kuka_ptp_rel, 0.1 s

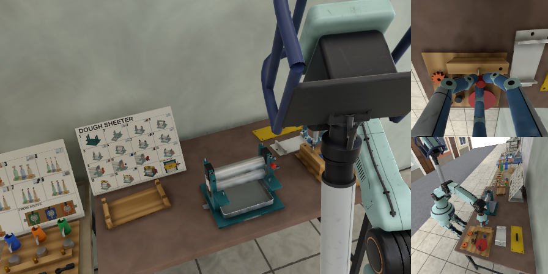R joints 17 47 56 3 68 11, 606 -191 129, 0 0 -100, 87 -49 0, 11, tips 0 -11 146, 13 8 146, -12 7 146. Torso joints 251. Base. Camera -364 499 978, 80 -19 -57, -29 -95 -10

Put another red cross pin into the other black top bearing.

GRIP(14.7)
